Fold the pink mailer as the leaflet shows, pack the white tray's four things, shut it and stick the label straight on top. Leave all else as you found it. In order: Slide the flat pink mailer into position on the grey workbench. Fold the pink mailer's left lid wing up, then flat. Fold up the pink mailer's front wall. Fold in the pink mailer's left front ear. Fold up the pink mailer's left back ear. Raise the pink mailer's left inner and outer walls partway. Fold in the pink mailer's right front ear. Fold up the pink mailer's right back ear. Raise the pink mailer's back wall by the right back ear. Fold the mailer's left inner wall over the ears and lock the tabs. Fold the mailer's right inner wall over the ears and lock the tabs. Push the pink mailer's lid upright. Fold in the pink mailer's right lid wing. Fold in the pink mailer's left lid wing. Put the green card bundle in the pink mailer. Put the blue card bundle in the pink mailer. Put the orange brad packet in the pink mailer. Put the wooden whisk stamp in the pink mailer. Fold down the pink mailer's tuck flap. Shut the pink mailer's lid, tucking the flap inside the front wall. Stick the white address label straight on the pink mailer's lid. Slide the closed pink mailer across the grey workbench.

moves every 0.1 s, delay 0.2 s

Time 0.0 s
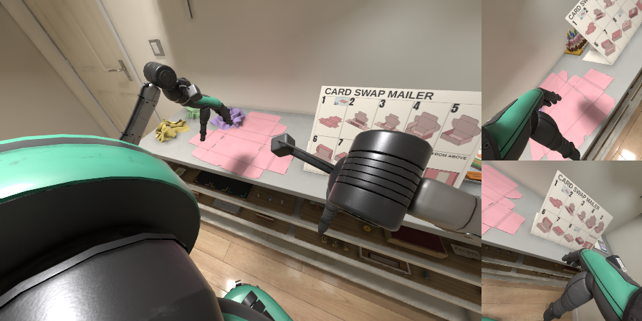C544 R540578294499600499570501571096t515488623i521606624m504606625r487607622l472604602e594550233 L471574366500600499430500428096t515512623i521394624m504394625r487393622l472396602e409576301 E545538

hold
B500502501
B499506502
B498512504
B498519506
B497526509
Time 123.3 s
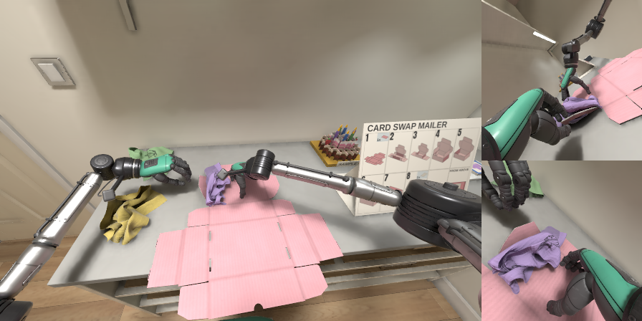C541 R497619349492600497464500593074t515502624i521590626m504591624r487591622l472593608e588564291 L454605344556581517423559476009t515467625i521443625m504443625r487443622l473440609e403587251 E494533

Lt501484495i500506497m500503498
Lt500501501i500498500m500499500
Lt500504502
hold
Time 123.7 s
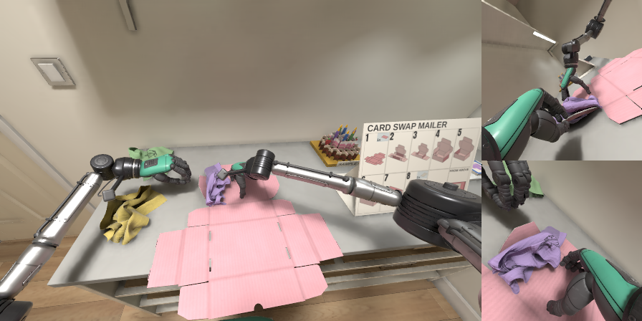C541 R497619349492600497464500593074t515502624i521590626m504591624r487591622l472593608e588564291 L454605344556581517423559476000t515457622i521447624m504446624r487443622l473440609e403587251 E494533

L501504502
L505511503500501499500
L508518503500502498500
L509521504500502498500
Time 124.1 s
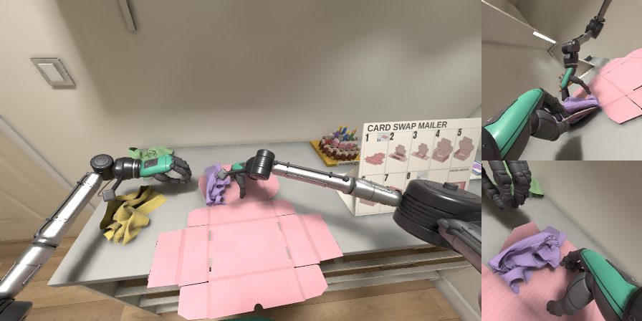C541 R497619349492600497464500593074t515502624i521590626m504591624r487591622l472593608e588564292 L454606344556581517423559476005t515463625i521443625m504443625r487443622l473440609e404588251 E494533

L509521504
L509520504500501499500
L509515503500502499500
L510503503
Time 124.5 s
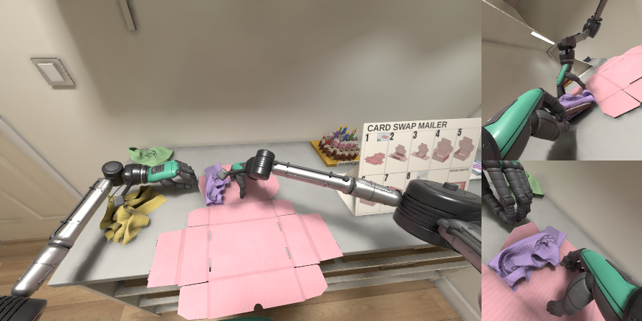C541 R497619349492600497464500593074t515501624i521590625m504591624r487591622l472593608e588564291 L458613344558579517423561479005t515463625i521443625m504443625r487443622l473440609e408590253 E494533

L513497503
L515494503m500496503
L515494503m500495503
L517495504
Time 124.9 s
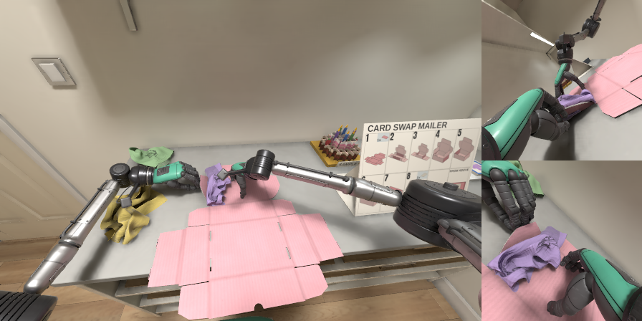C541 R498619349492600497464500593074t514501624i521590625m504590624r487591622l472593608e588564292 L462613345560578517424562480004t515463625i521443625m504446624r487443622l473440609e410590254 E494533

L517496504
L517497504
L517497504
L516498505499500502500m499498500
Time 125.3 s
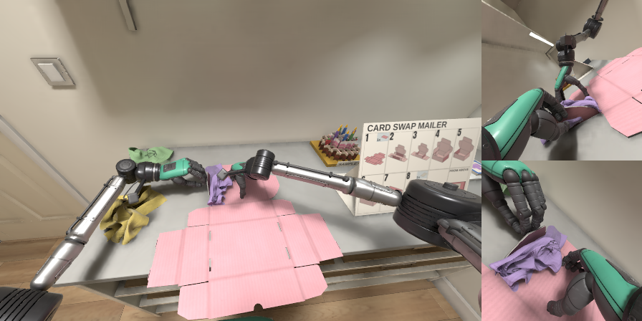C541 R497619349492600497464500593074t514501624i521590625m504590624r487591622l472593608e588564291 L468610346559579516424561480006t515463625i521443625m504443626r487443622l473440609e411591255 E494533

L516499505499500505500m499498500
L517501505498500508500
L517503505497499510500i500499501
L516504505497499511500
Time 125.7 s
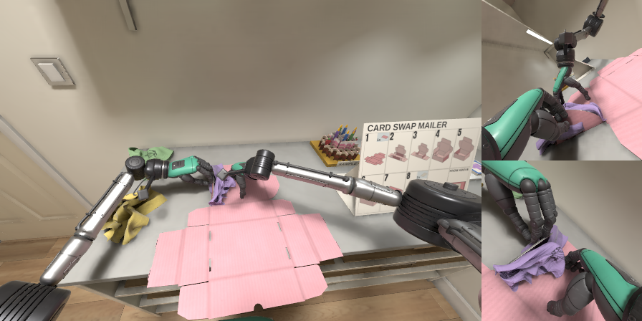C541 R497619349492600497464500593074t514501624i521590625m504590624r487591622l472593608e588564291 L474609347556582515421558479005t515463625i521444625m504443625r487443622l473440609e413590258 E494533

L514505504497500510500e499492510
L508504503498500506500i501496501m501501500
hold
Li501495502
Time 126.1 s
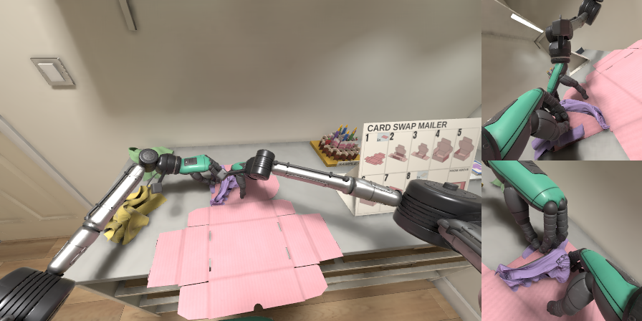C541 R497619349492600497464500593074t514501624i521590625m504590624r487591622l472593608e588564292 L480610348543589512414545477005t515463625i521446625m503441626r487443622l473440609e413587262 E494533

hold
hold
Li500496501
L502502502499499502500
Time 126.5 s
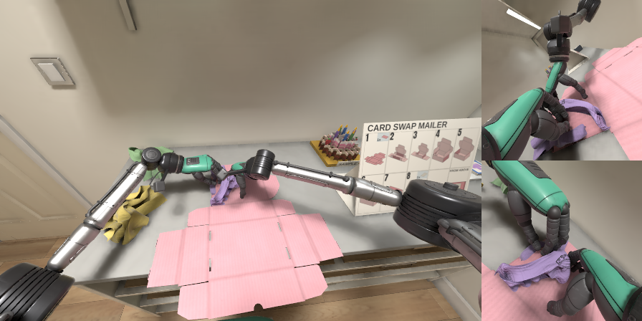C541 R497619349492600497464500593074t514501624i521590625m504590624r487591622l472593608e588564291 L480611348543590512413544477005t515463625i521444626m504443625r487443622l473440609e413587261 E494533

L505504501498498505500
L508506501498497508500
Rt501504501i500497500m500499502r500492500l501492501 L509508500497498510500
L508509500497499510500
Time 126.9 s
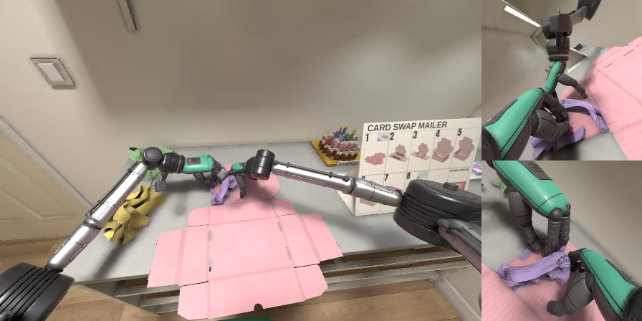C541 R497619349492600497464500593074t514501624i521590625m504590624r487591622l472593608e588564291 L481611347538592511412540475006t515463625i521443626m504443625r487443622l473440609e413586262 E494533

L506509500497500509500i500498500
L505508500498500507500
hold
hold
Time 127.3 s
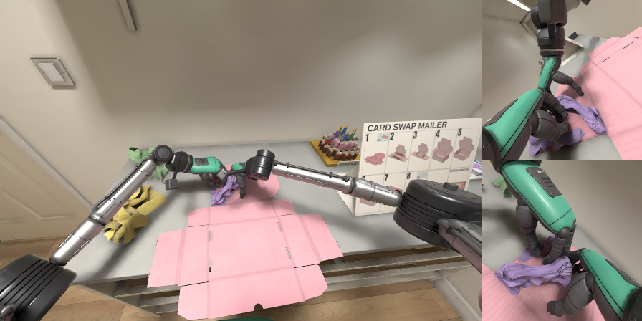C541 R497619349492600498464499593073t514501624i521587625m504590624r487584622l473585609e588564292 L483614347526596508408527472006t515463625i521443625m504443625r487443622l473440609e413584265 E494533

hold
L501508501
L502510501
L502511501
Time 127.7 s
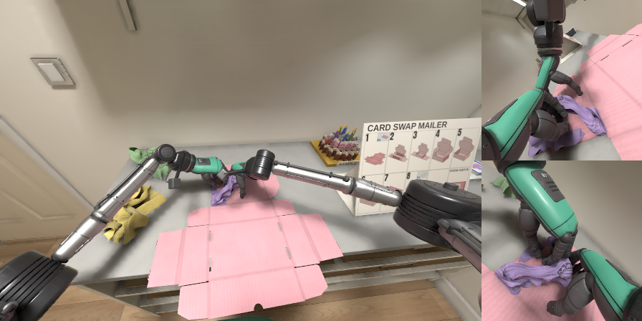C541 R497619349492600498464499593072t514501624i521587625m504590624r487583622l473585609e588564292 L483614347524597508408526472006t515463625i521443625m504443625r487443622l473440609e413584265 E494533

L501511501
L501511501i501497502
hold
Li501496502
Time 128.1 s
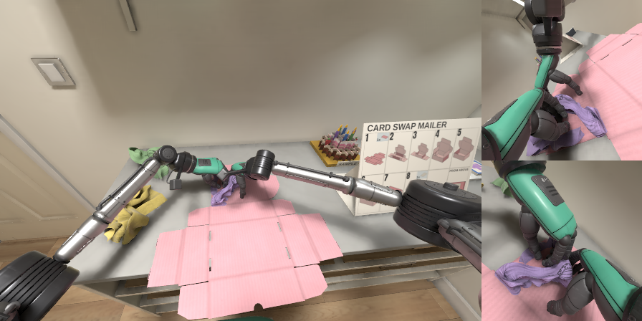C541 R497619349492600498464499593072t514501624i521587625m504590624r487583622l473585609e588564292 L484615347525597509408526472005t515463625i521444625m504443625r487443622l473440609e414585265 E494533

hold
hold
L498505500499500499500
L495499501500500496500i501495501
L491494501502500492500
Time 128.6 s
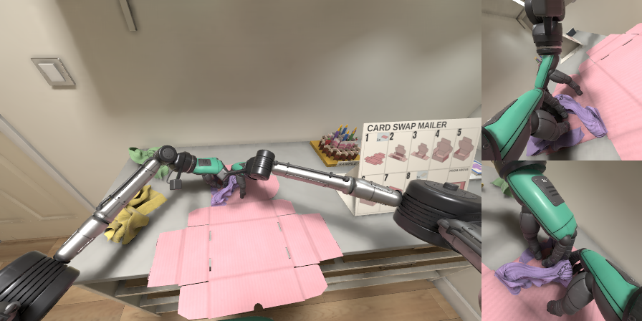C541 R497619349492600498464499593072t514501624i521587625m504590624r487583622l473585609e588564292 L483614347526596509408527472005t515463625i521444626m504443625r487443622l473440609e414585265 E494533

L486490502503501489500i500496501
L480489502504501487500
L475491501504500486500
L472495499503500489500i500500499
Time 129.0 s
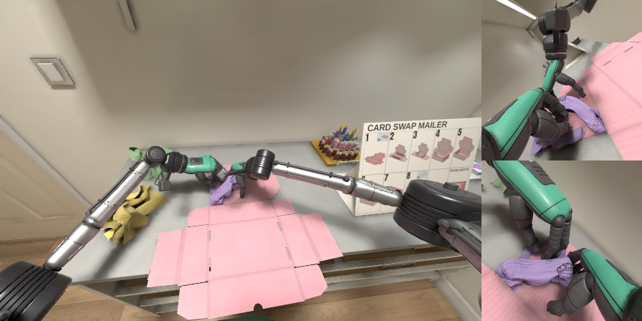C541 R497619349492600498464499593072t514501624i521587625m504590624r487583622l473585609e588564291 L479610347539591512413541474007t515463625i521440627m504443625r487443622l473440609e411587261 E494533

L470499498i500501499
L477495500499500501500i500503499
L491487502497500507500
L501479504496500511500i500502500
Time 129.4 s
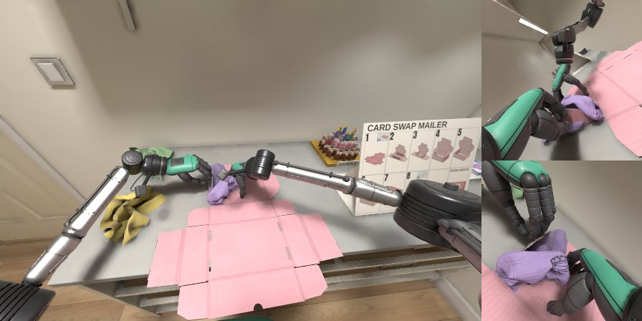C541 R497619349492600498464499593072t514501624i521587625m504590624r487583622l473585609e588564291 L468607346547587515417549475007t515463625i521441626m504443625r487443622l473440609e407587256 E494533

L504479504496500512500i500501500
Rt501503500i500503500m500501501r500508500l499504500 L502485503497499509500
Rl499508499
L500500502
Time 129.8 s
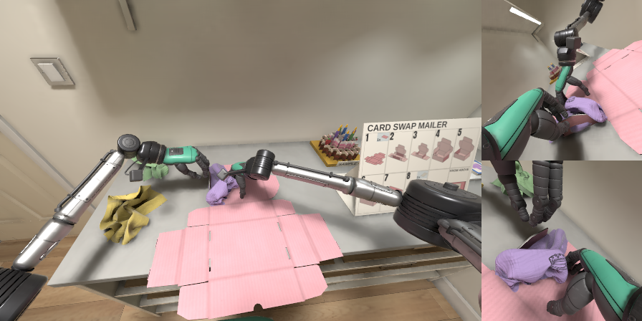C541 R497619349492600498464499593073t514501624i521588626m504590624r487585622l473586609e588564291 L468599346533594511410535473006t515463625i521443626m504443625r487443622l473440609e405581261 E494533

hold
hold
hold
L513503506497501507500
L525504510495501514500
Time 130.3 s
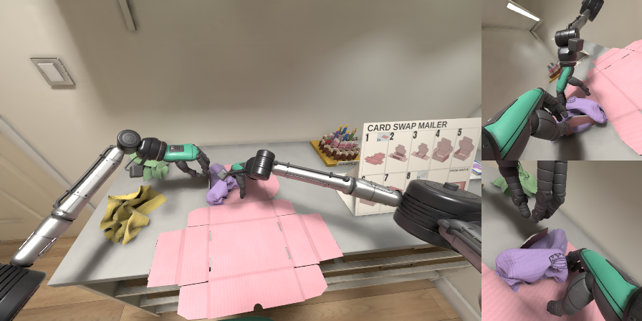C541 R497619349492600498464499593074t514502624i521590625m504591624r487591622l472593608e588564291 L468599346533594511410534472006t515463625i521443626m504443625r487443622l473440609e404581261 E494533

L532504512494500518500
L529506511495499517500
L520510508497500511500
L509515505499500505500
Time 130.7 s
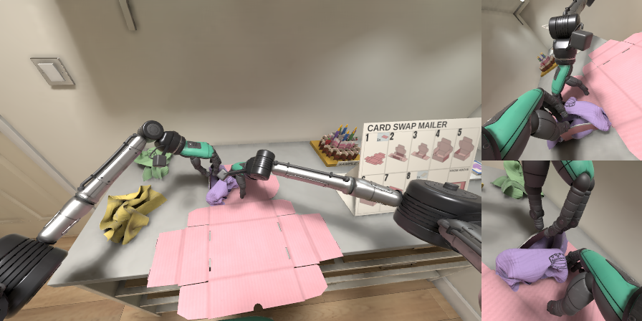C541 R497619349492600498464499593074t514502624i521590625m504591624r487591622l472593608e588564291 L478601349512599503405512471006t515463625i521443626m504443625r487443622l473440609e412576272 E494533

L502518503500500502500
L499518502
L492512500
L484505499
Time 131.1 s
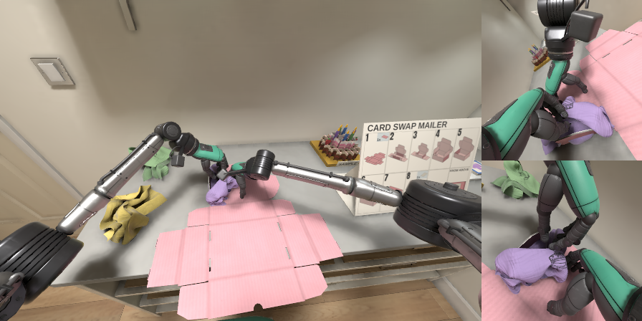C541 R497619349492600498464499593074t514502624i521590625m504591624r487591622l472593608e588564291 L480607350506600502404507471006t515463625i521443626m504443625r487443622l473440609e415576273 E494533

L479502498
L479505496499500500500e485498492
L482508496498500504500
L485508497498500507500
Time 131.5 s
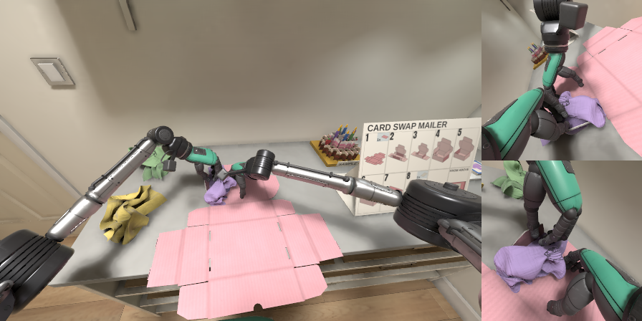C541 R497619349492600498464499593074t514502624i521590625m504591624r487591622l472593608e588564291 L473608348506600502405507471005t515463625i521443626m504443625r487443622l473440609e410577270 E494533

L487510497498500505500t499501500
L488513497
L490515497
L492515497
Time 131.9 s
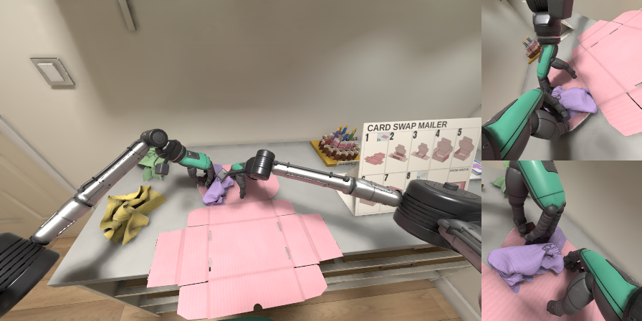C541 R497619349492600498464499593074t515502624i521590625m504591624r487591622l472593608e588564291 L467612346500600500404500471004t515462624i521443626m504443625r487443622l473440609e407576268 E494533

L494515498t500502500
L496513499
L498508500
L499505501
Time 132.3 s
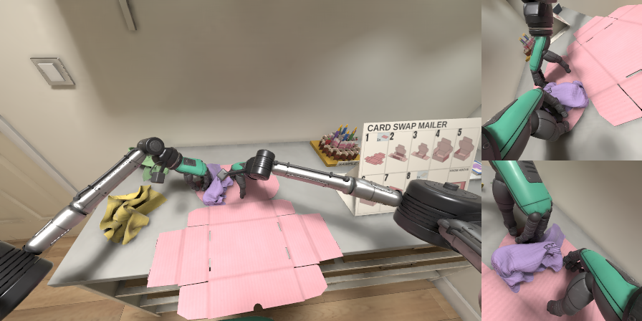C541 R497619349492600498464499593074t514502624i521590625m504591624r487591622l472593608e588564291 L465617344500600500404500471005t515463624i521443626m504443625r487443622l473440609e406578266 E494533

hold
Lt501502501
hold
L500504502t501501501
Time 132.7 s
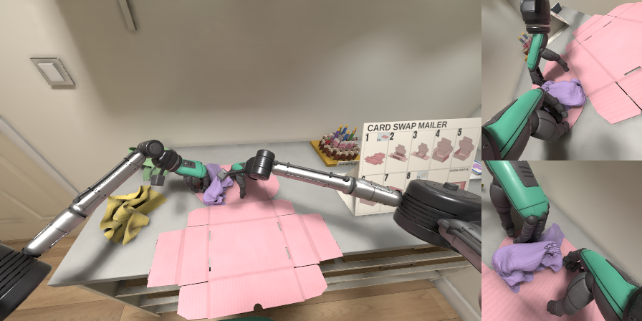C541 R497619349492600498464499593074t514502624i521590625m504591624r487591622l472593608e588564291 L464618344500600500404500471006t515464624i521443625m504443625r487443622l473440609e405578265 E494533

L500507502
L500509502
R503517499 L500512502
R502510499 L500514502t500499500
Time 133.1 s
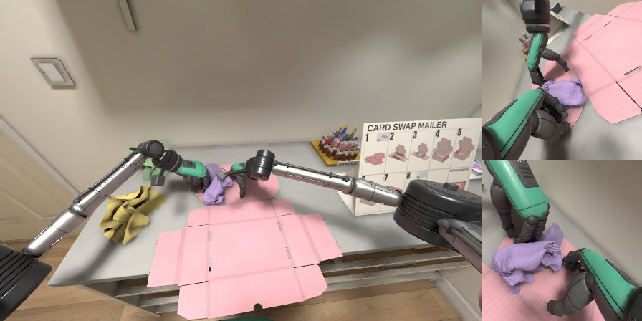C541 R497619349492600498464499593073t514502624i521590625m504591624r487591622l472593608e588564292 L464618344500600501404501471007t515464625i521443625m504443625r487443622l473440609e406578266 E494533

R501501500 L500515502
R499494501
R499488503t500499501
R500481503t500499500 Lt498497499i499499500
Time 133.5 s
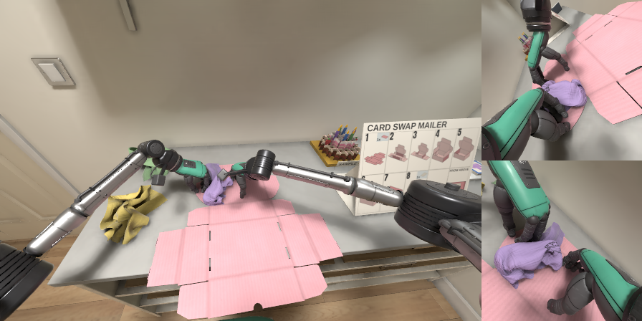C541 R498618348492600497464500593072t515504624i521590625m504592625r487591622l472593608e588564291 L464618344500600501404500471007t516465625i521444625m504443625r487443622l473440609e406578265 E494533

R502478502t500499500
R502477502500499500500 Li499498501m499500500
R500477503500497501500e504487503 L499515500t497496499i500498501
R496480505501491501500
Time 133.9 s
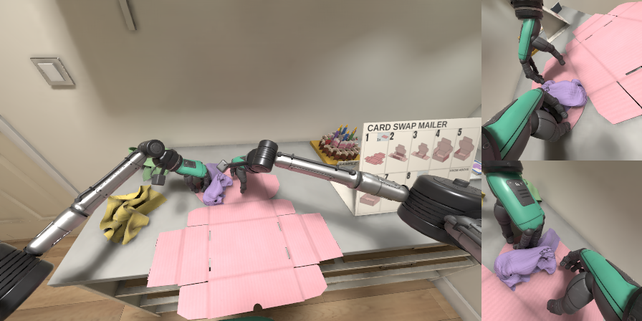C541 R498609348492600498463499593072t515503624i521590625m504591625r487591622l472593608e590561292 L464618345500600500404500471007t516465625i520444625m504443625r487443622l473440609e406578266 E494533

R492485506502486501500 Lt497495499
R490489506503484502500 Li501497501
R489492505503483502500
R489494505503483502500 Lt496494498
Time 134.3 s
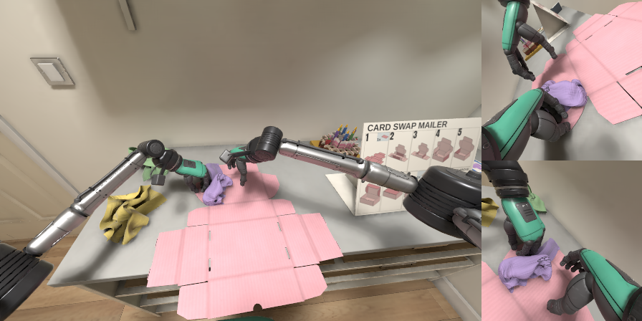C541 R495601350490600499448496586073t515503624i521590625m504591625r487591622l472593608e590557293 L464618344500600501404501471006t516465625i521444625m503443625r487443622l473440609e406578265 E494533

R489495506503483502500 Li500497501m501500500
R492497505502489502500 Lt495494498
Li500496501
hold
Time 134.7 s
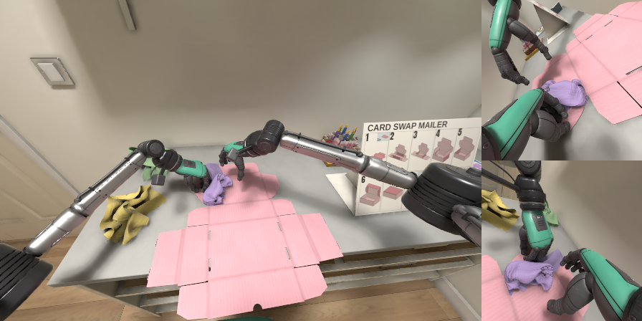C541 R491599351488599501431491572073t515503624i521590625m504591625r487591622l472593608e589556294 L464618344501600501404501471005t516464624i521444625m504443625r487443622l473440609e406578265 E494533

Li501496502
R500501502 Li501495502
hold
R500502502 L499515499499500501500
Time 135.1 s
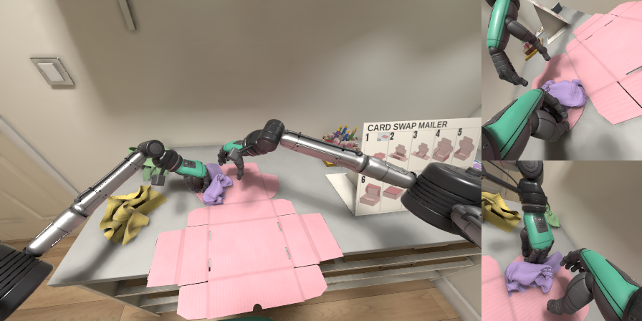C541 R491599351487599501431490572073t515503624i521590625m504591625r487591622l472593608e589556294 L464618345501600501404501471003t514462624i521445625m504443625r487443622l473440609e406578265 E494533

R500502503 Li500494502
Li500493502m499499500
R500502503
Lt498498500
Li501492503
R498502502499503500500t500503500i500499500r500497500l501498501 Lt499499500
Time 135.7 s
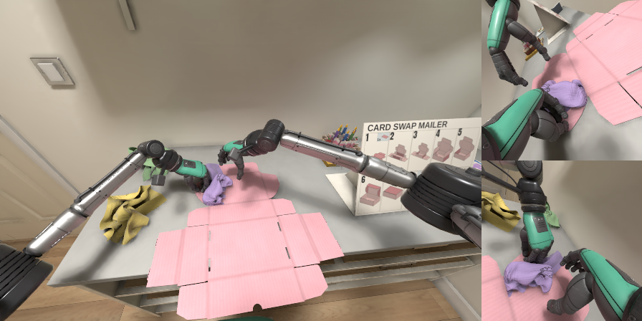C541 R491599351487599501431490572073t515503624i521590625m504591625r487591622l472593608e589556294 L464618344501600501404501471003t514462624i521445625m504443625r487443622l473440609e406578265 E494533

R496504501498510500500t500512500i500494500m500497500
R494506501498517500500t500503500i500499500m500499500 Li501491502m501500500
R494507501499520500500t500498500i500499500m500498500 Lt499500500
R493507501499520500500i500501500 Li500490502
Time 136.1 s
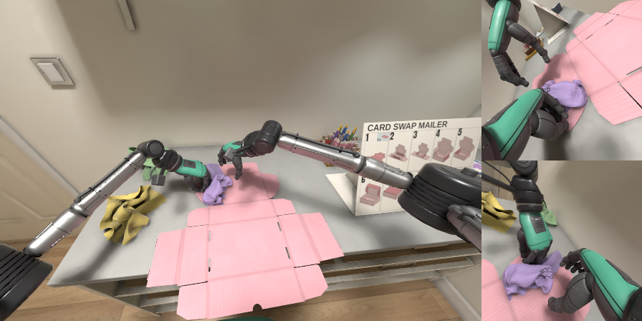C541 R490600351487599501441492580063t515510624i521587626m504589625r487589622l473590609e588557294 L464618345501600501404501471003t514462624i521445625m504443625r487443622l473440609e406578265 E494533

R493507501499519500500e487504505
R493508500499518500500 Lt500501500
R494512501499517500500 Li501490503
R495515501499513500500 Lt500502500
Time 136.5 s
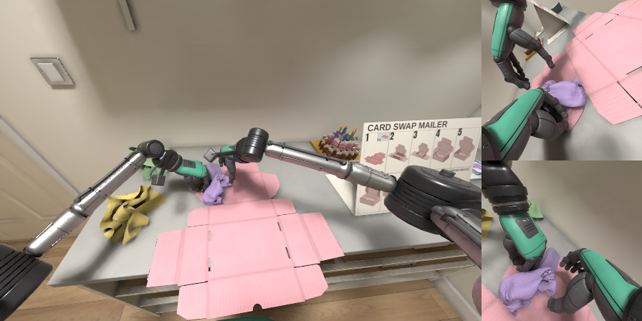C541 R487602351488599503465493594068t515506624i521588626m504589625r487589622l473590609e582559296 L464618344501600501404501471003t514461624i521444625m504443625r487443622l473440609e406578265 E494533

R497518501499507500500 Lt501502501
R499520502 Li501489503
R499520502 Lt501502501
R499520502 Lt501503501
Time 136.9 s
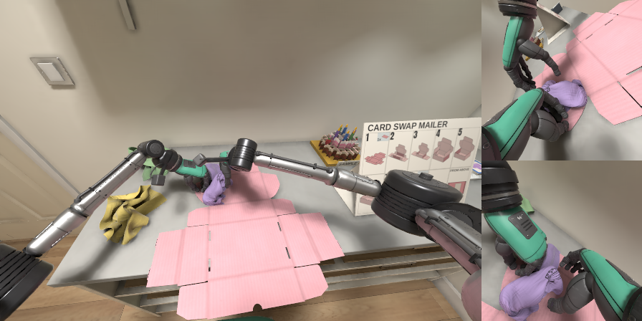C541 R486609350488599504477494597068t515505624i521588626m504589625r487589622l473590609e579563296 L464618345501600501404501471003t514462624i521445625m504443625r487443622l473440609e406578265 E494533

R498520502 Li500488503
R499516502
R499509501 Lt501504501
Li500487503
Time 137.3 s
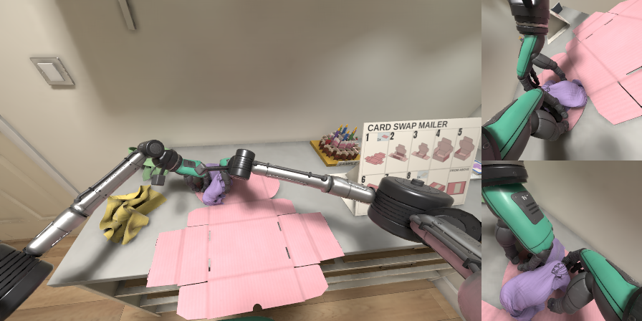C541 R486616350488599504477494597068t515505624i521588626m504589625r487589622l473590609e578566295 L464618344501600501404501471003t514462624i521445625m504443625r487443622l473440609e406578265 E494533

Lt502505501
hold
Rt500505500i500495500m500495500r500495500l499496500
Rl499496500 Li501486504
Rt500505500i500496500m500495500r500495500l500498500 Lt503505502
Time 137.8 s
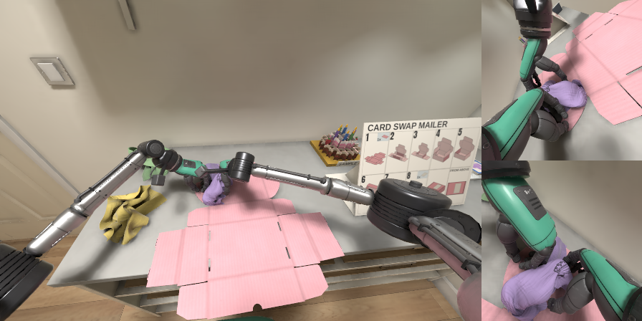C541 R485617350488599504477494597065t515506624i521586626m504587625r487587622l473588610e578567295 L464618344501600501404501471004t514462624i521445625m504443625r487443622l473440609e406578265 E494533

Rt500505500i500495500m500495500r500495500l500502499 Lt502500500i500495501r500503500l500503500
Ri500495500m500495500r500495500l499503498 Lt502493498i500501499m500502499r500505500l500506500
Rt500504500i500495500m500495500r500495500l499503498 Lt502491497i500503499m500503499
Rt500504500i500495500m500495500r500495500l499508498 Lt502490497i500504499
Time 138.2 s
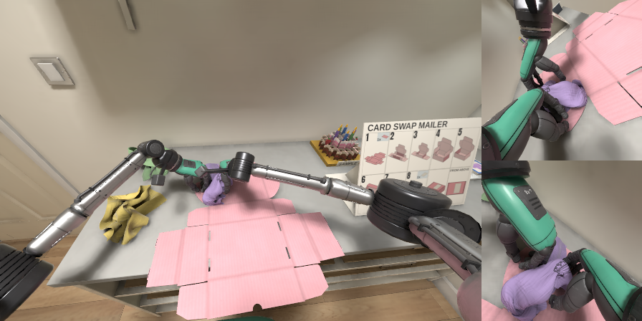C541 R486617350488599504477494597052t515513624i521580626m504580625r487580622l474583611e578567295 L464618345501600501404501471003t514462624i521445624m504443625r487446622l473443609e406578265 E494533

Rt500504500i500495500m500495500r500495500 Lt502488496i499506498
Rt500504500i500495500m500495500r500495500 Lt501493498i500503499
Rt500504500i500494500m500495500r500495500 Lt501495499i500502500
Rt500504500i500494500m500495500r500495500 Lt501497499i500501500
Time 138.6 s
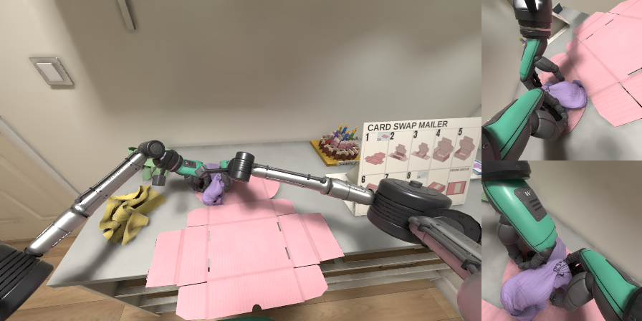C541 R485617350488599504477494597041t515517624i521573626m504574625r487574622l473590609e578567294 L465619344501600501404501471000t515457622i521447624m504446624r487448622l473446609e406578265 E494533

Rt500504500i500494500m500495500r500495500 Lt501499500m500499501r500501500
Rt500504500i500494500m500495500r500494500 Lt500501501i500500501
Rt500504500i500494500m500495500r500494500 Lt500502501i500499501
Rt500504500i500494500m500495500r500494500 Lt500503501l500501500
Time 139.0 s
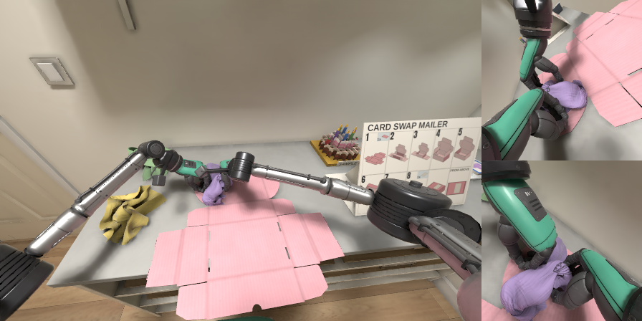C541 R485617350488599504477494597030t515522624i521566626m504568626r487567622l472590609e578567294 L465619345501600501404501471000t515457622i521447624m504446624r487449622l473446609e406578265 E494533

Rt500504500i500494500m500495500r500494500
Rt500504500i500494500m500494500r500494500 Lt500504501i500498501
Rt500504500i500494500m500494500r500494500
Rt500505500i500493500m500494500r500494500
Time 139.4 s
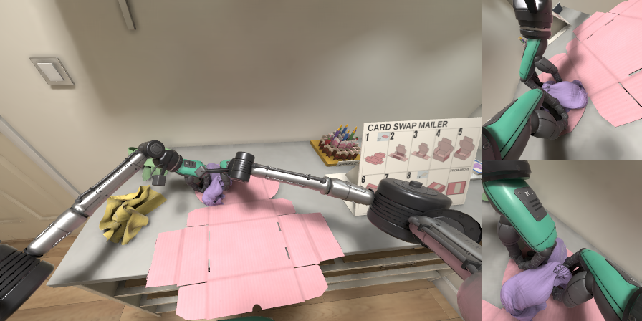C541 R485617350488599504477494597018t515527625i521558626m504561626r488560622l472590609e578567294 L465619345501600501404502471000t515457623i521448624m504446624r487449622l473447609e406578265 E494533

Rt500505500i500493500m500494500r500494500
Rt499505500i500492499m500494500r500494500
Rt499505500m500494500r500494499
Rt500506499m500494499r500495499 Lm500498501
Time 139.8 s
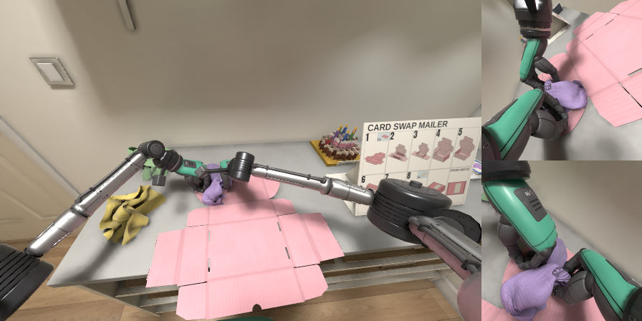C541 R485617350488599504477494597006t515531625i521551626m504553626r488552622l472590609e578567294 L465619345501600501404502471000t515457622i521448624m504446624r487449622l473447609e406578265 E494533

Rt500507499i500498499m500494499 Lt500504502
R500499501t501507499m500496499
R500497501t501503500i500499500m500499500
R499494501t502519493i498491497m501495497l500499500
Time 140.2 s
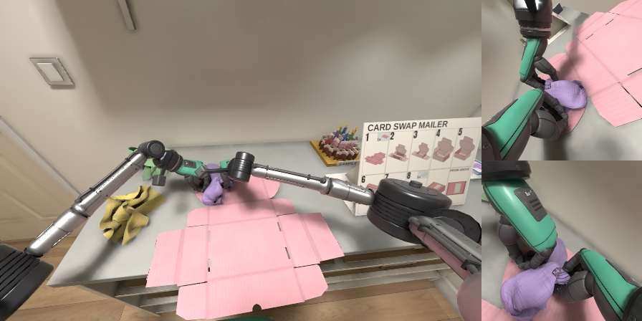C541 R486617350488599504477494597000t514533625i522549625m504548626r488548621l472590609e578567294 L465618345501600501404502471000t515457623i521447624m505445624r487449622l473447609e406578265 E494533

R499491501t504534484i497482492m501490494e501493503
R499489500t506544475i497476487m501487492l500498501
R500487499l500497501 Li500498501r500501500
R499486498m501486492
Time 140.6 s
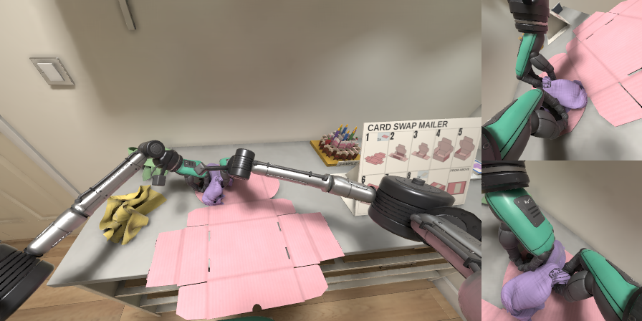C541 R486613350488599504477493597000t515535625i522550625m504549626r487548622l472589609e578564295 L465618345501600501404501471000t515457623i521447624m505445624r487449622l473447609e406578265 E494533

R498485498l501499500
R497486498
R498488498i497475487
R498492499l500499500
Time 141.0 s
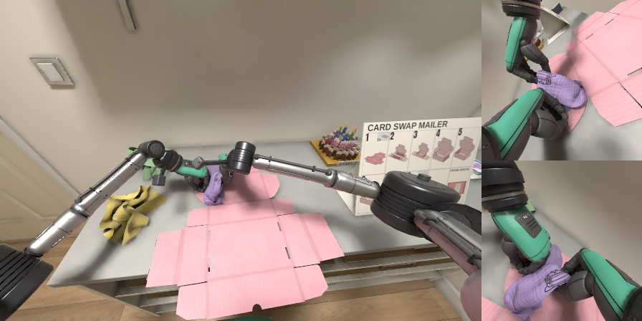C541 R485606349488599504477493597000t515536625i521550626m504549626r487549622l473587610e579563296 L465618345501600501404501471000t515457623i521447624m505445624r487450622l473447609e406578265 E494533

hold
hold
hold
R498496497498499500500 L496515499500500499500
